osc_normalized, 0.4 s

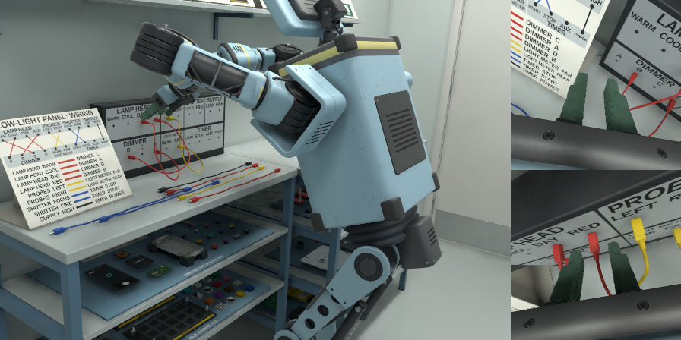R 640 92 1067, 62 19 -76, -1 -97 -26, 29. L 530 274 1088, 68 30 -67, 42 -91 1, 21. Base. Camera -549 1256 1338, 55 -79 -27, -81 -58 5

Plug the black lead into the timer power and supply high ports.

[-0.289, -0.345, -0.011, -0.062, 0.041, -0.337, 0.35, -0.029, -0.029, -0.036, -0.002, -0.001, 0.161, 0.35, 0.000, 0.000, 0.000]
